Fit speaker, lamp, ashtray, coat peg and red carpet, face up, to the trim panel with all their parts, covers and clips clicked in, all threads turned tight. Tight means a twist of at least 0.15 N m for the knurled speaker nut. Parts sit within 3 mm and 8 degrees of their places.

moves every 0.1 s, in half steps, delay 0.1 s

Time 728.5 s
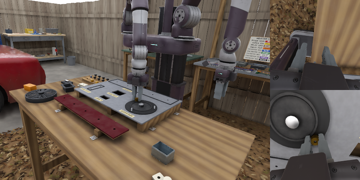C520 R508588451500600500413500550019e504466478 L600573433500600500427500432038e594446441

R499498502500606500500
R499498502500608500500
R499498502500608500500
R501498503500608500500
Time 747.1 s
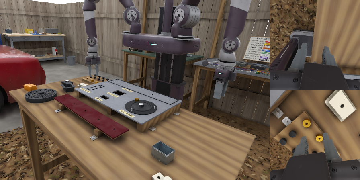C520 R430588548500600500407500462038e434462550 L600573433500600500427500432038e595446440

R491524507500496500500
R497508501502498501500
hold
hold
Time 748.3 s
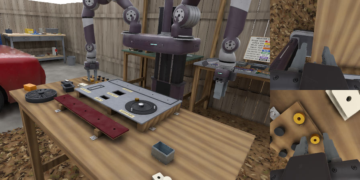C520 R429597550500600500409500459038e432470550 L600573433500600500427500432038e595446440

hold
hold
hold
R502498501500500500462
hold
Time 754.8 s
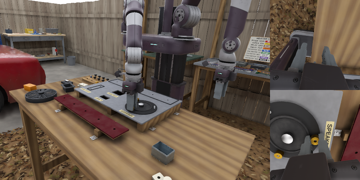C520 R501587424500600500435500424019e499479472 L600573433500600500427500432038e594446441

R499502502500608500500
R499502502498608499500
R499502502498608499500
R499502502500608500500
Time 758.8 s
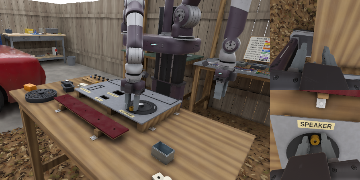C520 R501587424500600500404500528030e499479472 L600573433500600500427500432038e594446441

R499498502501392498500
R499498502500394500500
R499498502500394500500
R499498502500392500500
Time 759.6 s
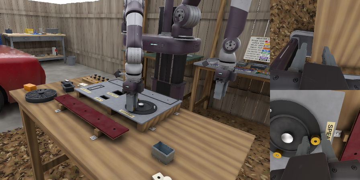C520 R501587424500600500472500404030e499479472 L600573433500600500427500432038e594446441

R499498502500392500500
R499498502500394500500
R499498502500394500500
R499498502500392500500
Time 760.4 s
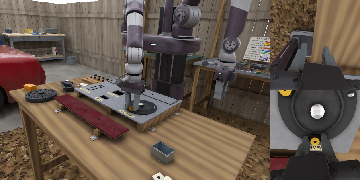C520 R501587424500600501592500461030e499479472 L600573433500600500427500432038e594446441

hold
hold
R499500502500500500471
hold
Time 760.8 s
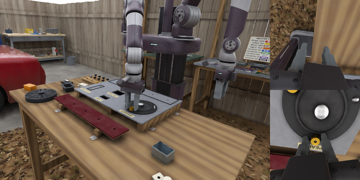C520 R501587424500600500593500463019e499479472 L600573433500600500427500432038e594446441

hold
hold
R499498502500508500500
R499498502500544500500
R499498502500584500500
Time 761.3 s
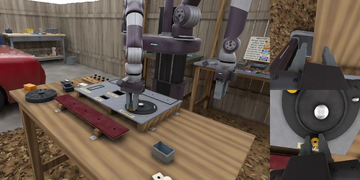C520 R501587424500600500590500457019e498479472 L600573433500600500427500432038e594446441

R499498502500604500500
R499498502500606500500
R499498502500606500500
R499498502500608500500
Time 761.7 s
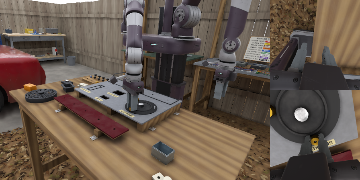C520 R502587424500600500538500407019e498479472 L600573433500600500427500432038e594446441

R499498504500608500500
R499498504500606500500
R499498504500608500500
R499498504499608502500
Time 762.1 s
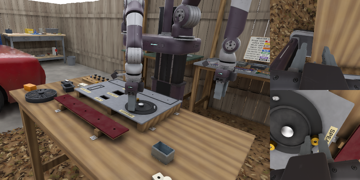C520 R502587424501600500462500408019e498479472 L600573433500600500427500432038e594446441

R499498504499608502500
R499498504500606500500
R499498504500606500500
R499498504500608500500
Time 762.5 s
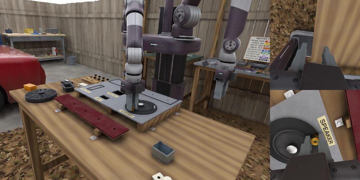C520 R501587424500600500407500462019e499479472 L600573433500600500427500432038e594446441

R499498504500606500500
R500498504500606500500
R500498504499608502500
R500498504499608502500
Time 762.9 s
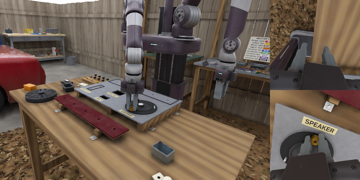C520 R501587424500600500404500529019e498479472 L600573433500600500427500432038e594446441

R500498504500606500500
R500498504500606500500
R500498504500608500500
R500498504500606500500
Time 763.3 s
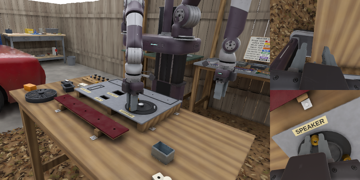C520 R501588424500600500454500589019e499479472 L600573433500600500427500432038e594446441

R500498504500606500500
R501498503500608500500
R501498503500608500500
R501498503499606502500
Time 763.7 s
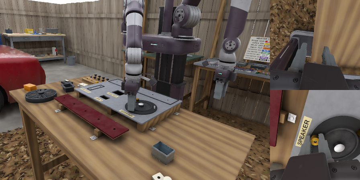C520 R501588424500600500530500595019e498479472 L600573433500600500427500432038e594446441

R501498503499608502500
R501498503500600500500
R501498503500564500500
hold
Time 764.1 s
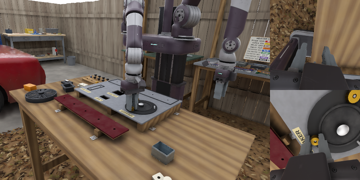C520 R501588424500600501590500543019e499479472 L600573433500600500427500432038e594446441

R499498502500504500500
hold
hold
R501498503498500499511
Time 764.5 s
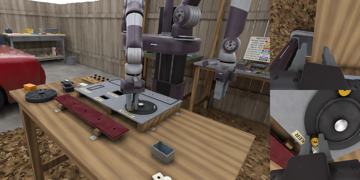C520 R501588424500600501592500539019e498479472 L600573433500600500427500432038e594446441

hold
hold
hold
R499498502500492500500
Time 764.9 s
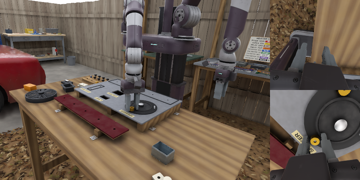C520 R501588424500600500592500538030e498479472 L600573433500600500427500432038e594446441

R499498502500456500500
R499500502500416500500
R499500502500398500500
R499498504500392500500
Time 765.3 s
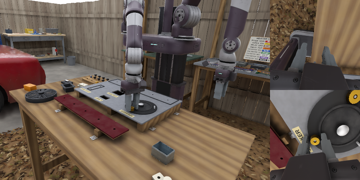C520 R501588424500600500569500572030e499480472 L600573433500600500427500432038e594446441

R499498504500392500500
R499498502500394500500
R499498502500394500500
R501498503500394500500
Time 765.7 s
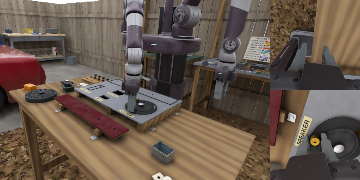C520 R501588424500600500498500600030e499479472 L600573433500600500427500432038e594446441

R501498503500394500500
R499498502500392500500
R499498502500394500500
R499498504500392500500
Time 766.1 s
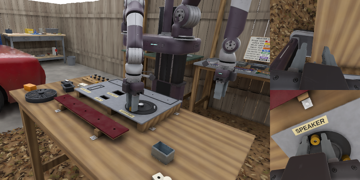C520 R501588424500600500428500570030e499479472 L600573433500600500427500432038e594446441

R499498504502392501500
R499498502502392501500
R501498503500394500500
R501498503501394498500
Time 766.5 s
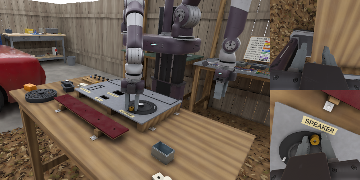C520 R501588424500600500400500498030e499479472 L600573433500600500427500432038e594446441

R499498502500394500500
R499498502500392500500
R499498502500394500500
R499498504500394500500
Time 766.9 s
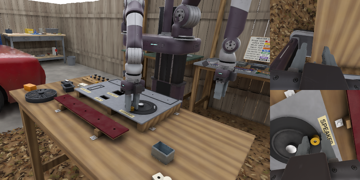C520 R501588424500600500431500428030e499479472 L600573433500600500427500432038e594446441

R499498502500392500500
R501498503500392500500
R501498503500392500500
R499498502500394500500
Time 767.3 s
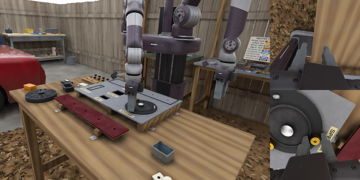C520 R501588424500600500502500400030e499479472 L600573433500600500427500432038e594446441

R499498502500394500500
R499498504500392500500
R499498504500392500500
R499498502500400500500
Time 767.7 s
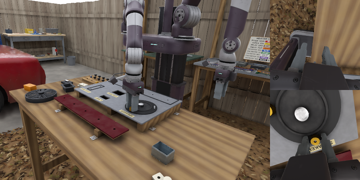C520 R501588424500600500572500430030e499479472 L600573433500600500427500432038e594446441

R501498503500436500500
R501498503500476500500
hold
hold
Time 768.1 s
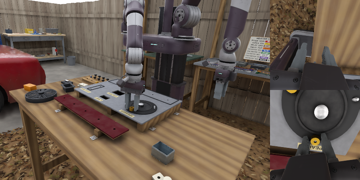C520 R501588424500600500593500462030e499479472 L600573433500600500427500432038e594446441

R499500502500500500471
hold
hold
hold
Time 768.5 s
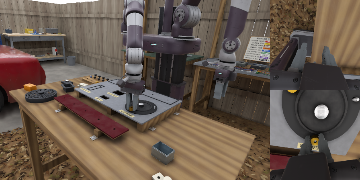C520 R501588424500600500593500462019e499479472 L600573433500600500427500432038e594446441

R499498502498508499500
R499498502498544499500
R499498502500584500500
R499498502500604500500
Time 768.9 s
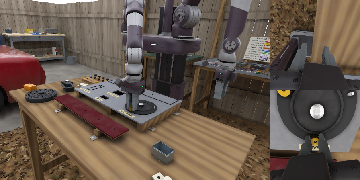C520 R501588424500600500577500436019e499479472 L600573433500600500427500432038e594446441

R499498502498606499500
R499498502500608500500
R499498502500608500500
R499498504500606500500
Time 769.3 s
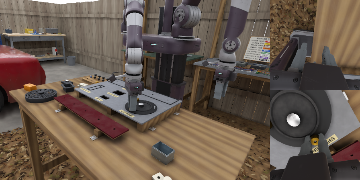C520 R501588424500600500509500400019e498479472 L600573433500600500427500432038e594446441

R499498504500606500500
R499498504499606502500
R499498504499608502500
R499498504500608500500
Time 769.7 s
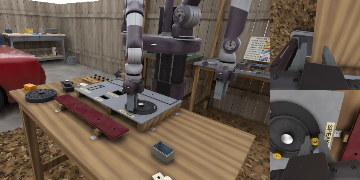C520 R501588424500600500436500423019e499479472 L600573433500600500427500432038e594446441

R499498504500608500500
R499498504500608500500
R499498504499606502500
R499498504499606502500
